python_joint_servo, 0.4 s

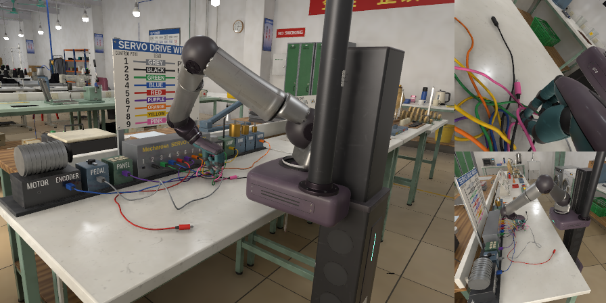R joints -44 58 -50 96 15 79 133, 424 -19 40, -10 -8 -99, -80 -58 12, 0, tips 15 38 124, 16 55 124, 6 44 74, -10 40 66, -21 39 60. Torso joints 640. Base. Camera -340 811 403, 63 -74 -25, -75 -66 4
arm.servo_j([-0.764, 1.016, -0.878, 1.668, 0.256, 1.387, 2.315])
arm.gripper.move(0.000)
arm.move_thumb(0.015, 0.038, 0.124)
arm.move_index(0.016, 0.055, 0.124)
arm.move_middle(0.006, 0.044, 0.074)
arm.move_ring(-0.010, 0.040, 0.066)
arm.move_little(-0.021, 0.039, 0.060)
torso.move(0.640)
base.move(0.000, 0.000, 0.000)

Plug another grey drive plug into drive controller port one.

arm.servo_j([-0.763, 0.991, -0.881, 1.706, 0.268, 1.343, 2.302])
arm.gripper.move(0.008)
arm.move_thumb(0.015, 0.030, 0.124)
arm.move_index(0.015, 0.064, 0.125)
arm.move_middle(0.006, 0.044, 0.075)
